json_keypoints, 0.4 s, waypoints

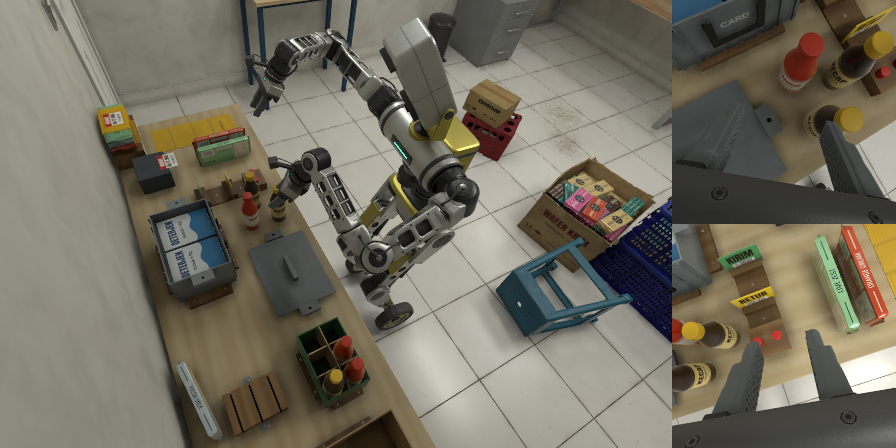R 457 -352 295, 53 -3 -85, -7 -100 0, 37. L 496 -35 223, 43 -32 -84, -60 -80 -1, 65. Base. Camera 694 647 1067, -31 -50 -81, -91 41 9
{"right": {"points": [393.6, -347.5, 397.0, 458.8, -323.1, 295.1, 454.7, -380.0, 294.8]}, "left": {"points": [443.8, 3.0, 323.7, 470.1, -69.4, 222.3, 521.3, -1.6, 222.8]}, "base": [0.0, 0.0, 0.000]}

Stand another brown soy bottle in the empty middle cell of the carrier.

{"right": {"points": [393.6, -347.5, 396.7, 458.8, -323.0, 294.8, 454.7, -380.0, 294.5]}, "left": {"points": [423.7, -72.8, 323.0, 436.9, -148.1, 221.2, 498.7, -89.6, 221.5]}, "base": [-0.1, 0.0, 0.000]}
